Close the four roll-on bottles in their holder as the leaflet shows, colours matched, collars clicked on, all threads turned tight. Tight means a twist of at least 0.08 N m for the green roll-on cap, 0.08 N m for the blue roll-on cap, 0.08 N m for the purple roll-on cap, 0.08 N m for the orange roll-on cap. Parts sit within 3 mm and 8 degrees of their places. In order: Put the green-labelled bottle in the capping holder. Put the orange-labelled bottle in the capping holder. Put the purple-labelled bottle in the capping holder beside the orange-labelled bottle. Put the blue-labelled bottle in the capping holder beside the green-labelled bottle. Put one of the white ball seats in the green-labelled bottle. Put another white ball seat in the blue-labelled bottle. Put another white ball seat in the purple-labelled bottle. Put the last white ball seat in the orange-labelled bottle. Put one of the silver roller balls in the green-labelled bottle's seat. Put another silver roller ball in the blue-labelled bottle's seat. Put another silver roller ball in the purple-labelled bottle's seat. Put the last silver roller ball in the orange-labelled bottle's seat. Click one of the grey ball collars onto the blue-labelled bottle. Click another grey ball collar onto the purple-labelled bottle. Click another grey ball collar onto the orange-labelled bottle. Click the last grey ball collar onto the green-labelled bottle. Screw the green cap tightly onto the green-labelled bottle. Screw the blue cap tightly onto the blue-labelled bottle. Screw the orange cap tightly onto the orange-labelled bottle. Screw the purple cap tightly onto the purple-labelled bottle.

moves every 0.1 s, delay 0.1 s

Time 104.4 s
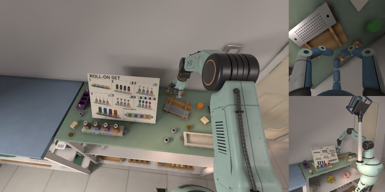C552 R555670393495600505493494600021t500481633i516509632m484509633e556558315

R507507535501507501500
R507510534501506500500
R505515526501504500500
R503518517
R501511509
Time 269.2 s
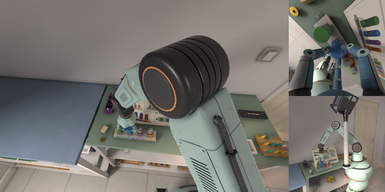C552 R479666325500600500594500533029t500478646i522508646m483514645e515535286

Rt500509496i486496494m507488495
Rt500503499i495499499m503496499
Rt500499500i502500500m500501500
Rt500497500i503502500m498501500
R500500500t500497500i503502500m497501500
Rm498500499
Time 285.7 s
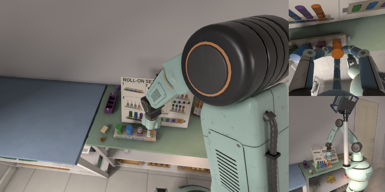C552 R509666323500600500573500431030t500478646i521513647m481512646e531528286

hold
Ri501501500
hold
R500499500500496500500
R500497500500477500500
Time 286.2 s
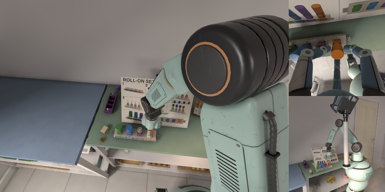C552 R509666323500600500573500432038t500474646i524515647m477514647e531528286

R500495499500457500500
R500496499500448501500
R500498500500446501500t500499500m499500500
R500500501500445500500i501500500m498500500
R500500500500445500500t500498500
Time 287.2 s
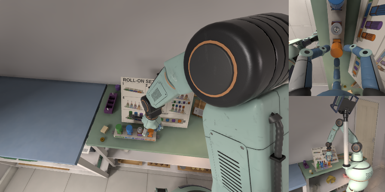C552 R509665323500600500559500581041t500472646i525515647m476514647e531527285

R500500500500446501500
R500500500500445501500
R500500500500445500500
R500500500500447500500
R500500500499446500500
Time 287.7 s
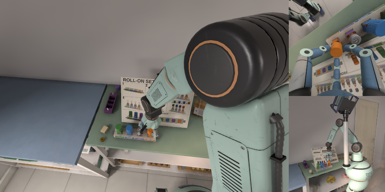C552 R509664323500600500451500587041t500472646i525515647m476514647e531527285

R500500500499445500500
R500500500500445501500
R500500500500446501500
R500500500500446500500
R499500500500446500500
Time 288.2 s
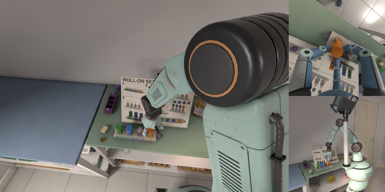C552 R509664323500600500400500502041t500472646i525515647m476514647e531527285

R499500500500445500500
R500500500500446500500
R501500500500445501500
R500500500500446501500
R500500500500447500500
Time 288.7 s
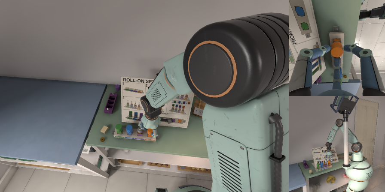C552 R509665323500600500448500415041t500472646i525515647m476514647e531527285

R500502500500446500500
R500504500500450500500t500504500i496497500m504498500
R500503500500470500500
R500502500500489500500t500504500i496497500m504498500
Rt500504500i495497500m504497500
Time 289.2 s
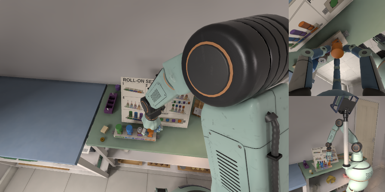C552 R509666323500600500533500405036t500474646i523513647m478513647e531527286

R500500500t500504500i499500500m504497500
Rt500502501m500500499
Rt500504499i493496497m507497497
Rt500508496i486492493m512493494
hold
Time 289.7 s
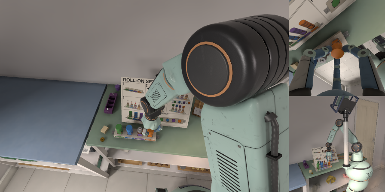C552 R509666323500600500534500406032t500477647i521513647m479512647e530527286

hold
Ri488493495
Rm512495495
hold
R500500500500504500500
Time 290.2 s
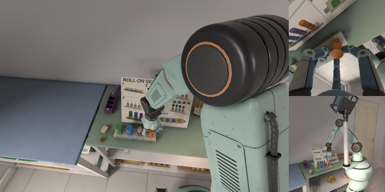C552 R509666323500600500534500406029t500477646i520512646m480511646e530527286

R500500500500523500500
R500500500500544500500
R500500500500553500500t500508497m512493495
R500500500500555500500t500510496i485492493m513492494
R500500500500555499500t500511495i483492492m515492492
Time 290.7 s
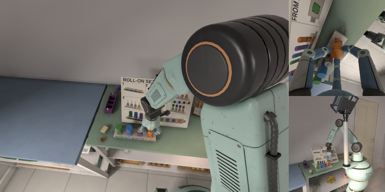C552 R509666323500600500479500402029t500477646i521511646m481511646e531528286

R500500500500555499500t500512495i483491492m515492492
R500500500500555500500
R500499500500554500500
R500499500500555499500
R499500500500556499500
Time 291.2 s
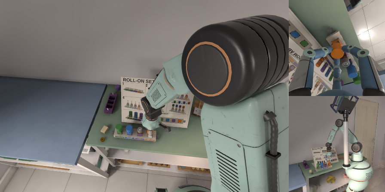C552 R509666323500600500405500469029t500478646i521511646m481511646e531528286

R499500500500556500500
R500500500500554500500
R500500500500554499500
R500500500500555499500
R500500500501556500500
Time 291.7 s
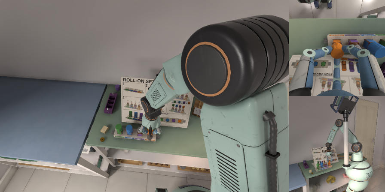C552 R509666323500600500426500567029t500478646i521511646m481511646e530528286

R500500500501555500500
R500500500500555500500
R500500500500555500500
R500500500500555499500
R500500500500555499500
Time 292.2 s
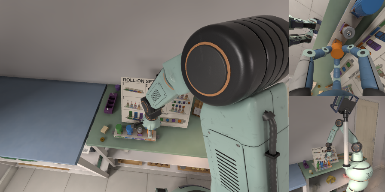C552 R509666323500600500522500598029t500478646i521511646m481511646e531528286

R500500500501555500500i482492492m514492493
R500500500501555500500
R500500500500554500500
R500500500500554499500
R500500500500555499500
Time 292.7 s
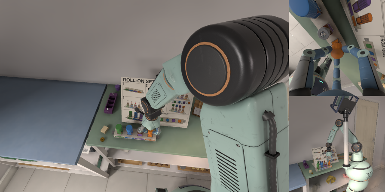C552 R509666323500600500592500539029t500478646i520512646m481511646e531528286

R500500500500554500500
R500500500500555500500
R500500500500551499500
R500499500500531499500
R500499500500511500500
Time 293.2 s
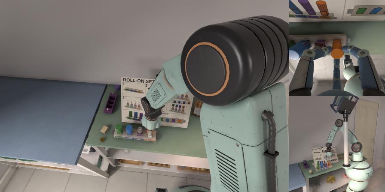C552 R509667323500600500575500434029t500478646i520512646m481510646e530528287

Rt500510496i485492494m513495495
Rt500508497i488493495m511496496
Rt500506498i491495496m508497497
Rt500502499i497498499m503498499
Rt500499500i501501500m499500500
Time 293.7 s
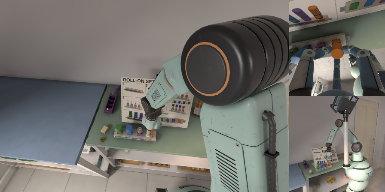C552 R509666323500600500568500427029t500478646i520512647m481511646e531528286

Rt500497500i502502500m497501500
Rt500496500i503502500m497502500
hold
Rt500499500
Rt500499500m499501500
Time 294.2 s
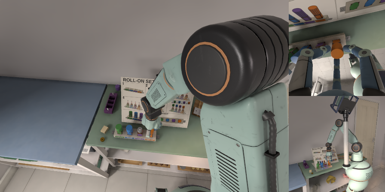C552 R509666323500600500568500427038t500473646i524514647m477513647e531528286

R500500500500497500500i501500500m499501500
R500498500500478500500m499501500
R500496500500458500500t500499501m499501500
R500497500500450500500
R500499500500449501500t500499500
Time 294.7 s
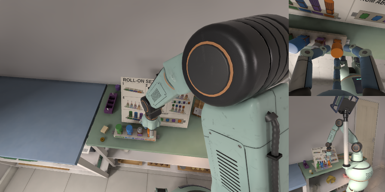C552 R509665323500600500592500461040t500472647i525514647m476514647e531527286

R500500500500447501500
R500500500500448501500
R500500500500447500500
R500500500500448500500
R500500500499448501500
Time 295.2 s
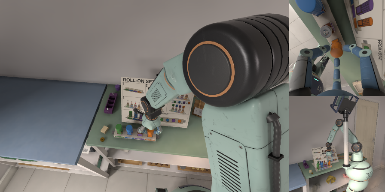C552 R509665323500600500587500549041t500471646i525514647m476514647e531527285

R500500500499448501500
R500502500500448500500
R500504500500451500500t500504500i495497500m504497500
R500504500500471500500
R500501500500491500500t500504500i495497500m504497500
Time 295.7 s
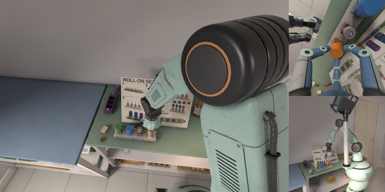C552 R509666323500600500503500600037t500473646i523513647m477513647e531528286

Rt500504501i495497500m505497500
R500500500t500499500i497498499m501500499
Rt500504498i493496497m507496497
Rt500509495i487493493m513493493
Rt500514494i483491491m517490491
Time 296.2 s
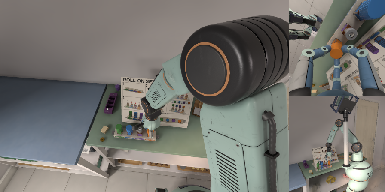C552 R509666323500600500500500600031t500475646i519511647m479511647e530528286

Rm516491492
hold
Ri485491492
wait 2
R500500500500519500500
R500500500500539500500
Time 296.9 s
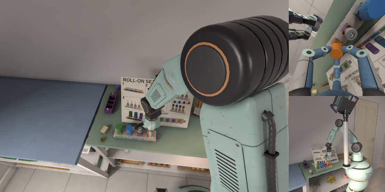C552 R509667323500600500504500600029t500476646i518510646m480511646e530528286

R500500500500547500500
R500500500500547500500
R500499500500547499500
R500499500500548499500
R499500500501547500500m514489493
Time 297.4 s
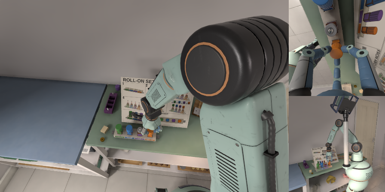C552 R509667323500600500580500561029t500476646i519510646m481512646e530528287

R499500500501544500500
R500499500500527500500i482493492m512487493
R500500500500510500500i481496492m511485493
Ri480499492m509483493
hold
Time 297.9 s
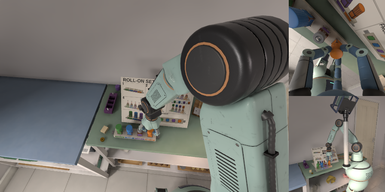C552 R509667323500600500599500514029t500477646i521506646m483515646e530528287

Rt500509496i486496494m509490495
Rt500503499i495500499m503495499
Rt500499500i501500500m499500500
Rt500497500i503502500m497501500
Rt500497500
hold
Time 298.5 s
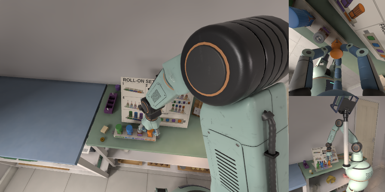C552 R509667323500600500599500514033t500475646i523506646m482516646e530528286

Rt500500499
Rt500501500
hold
hold
R500490500
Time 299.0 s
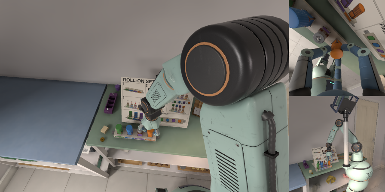C552 R509667323500600500599500514035t500474646i524508646m480517646e530528286

R500480500
R500476500
R500479499t500499500i501503500m498499500
R500488500t500498500i501505500m497499500
Rm496498500
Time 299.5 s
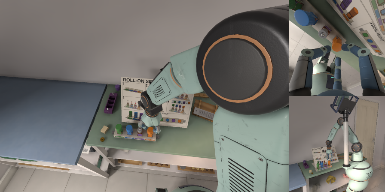C552 R509657323500600501599500514036t500474646i524509646m480516646e533523280

R500500501t500498501i500504501m497499501
hold
Ri500501500
B500502500
B500506500
Rm500499500 B500510500
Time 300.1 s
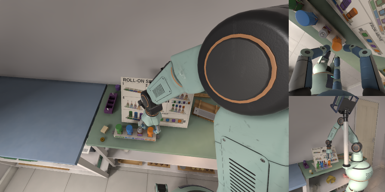C552 R509657323500600500599500514041t500472647i525514647m476515647e533522280

B500514500
B499518500
B499521500
B499525500
B499528500
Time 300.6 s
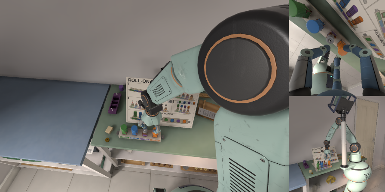C552 R509657323500600500599500514040t500471647i525514646m476514647e534522280

B500531500
B500533500
B499535500
B499536500
R499500499 B499537500
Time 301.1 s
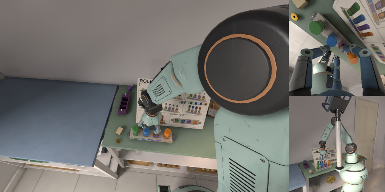C552 R509657323500600500599500514040t500471647i525514646m476514647e534522280

B499538499
B499538499
B499537500
B499536500
B499534500
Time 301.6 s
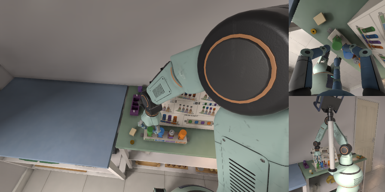C552 R509657323500600500599500514040t500471647i525514646m476514647e534522280

B499533500
B499531500
B499528500
B500525500
B500522500
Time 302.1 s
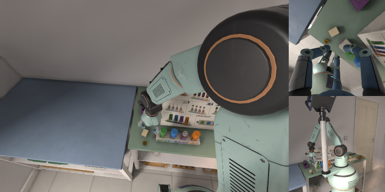C552 R509657323500600500599500514040t500471647i525514646m476514647e533522280

B500518500
B499514500
B499510500
B500506500
hold
